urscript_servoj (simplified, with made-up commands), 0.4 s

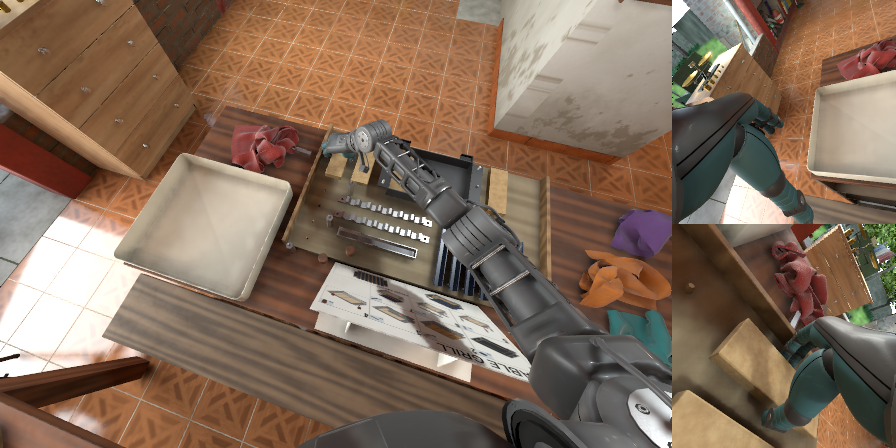R joints 48 17 -43 52 54 -46 -50, 727 -167 868, 29 -19 -94, 53 85 0, 67, tips 15 6 124, 23 88 125, 7 88 126, -10 40 66. L joints 1 66 37 120 72 -98 15, 422 476 1227, 0 0 -100, -100 0 0, 96, tips 15 12 123, 21 -106 124, 4 -106 125, -13 -107 122. Torso joints 503. Base. Head -15 68. Camera 215 -15 1562, 36 -10 -93, -26 -97 0
right: servoj([0.8453, 0.3019, -0.7567, 0.9097, 0.9338, -0.8100, -0.8763])
right: rq_move(78)
right: set_thumb([0.015, 0.006, 0.124])
right: set_index([0.023, 0.088, 0.125])
right: set_middle([0.007, 0.088, 0.126])
right: set_ring([-0.010, 0.040, 0.066])
left: servoj([0.0218, 1.1478, 0.6397, 2.1022, 1.2624, -1.7168, 0.2559])
left: rq_move(0)
left: set_thumb([0.015, 0.012, 0.123])
left: set_index([0.021, -0.106, 0.124])
left: set_middle([0.004, -0.106, 0.125])
left: set_ring([-0.013, -0.107, 0.122])
set_torso([0.503])
set_base([0.000, 0.000, 0.0000])
set_head([-0.2608, 1.1866])

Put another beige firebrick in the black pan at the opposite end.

right: servoj([0.8461, 0.3013, -0.7568, 0.9088, 0.9339, -0.8101, -0.8767])
right: rq_move(151)
right: set_thumb([0.016, 0.020, 0.123])
right: set_index([0.024, 0.078, 0.125])
right: set_middle([0.007, 0.078, 0.125])
right: set_ring([-0.010, 0.040, 0.065])
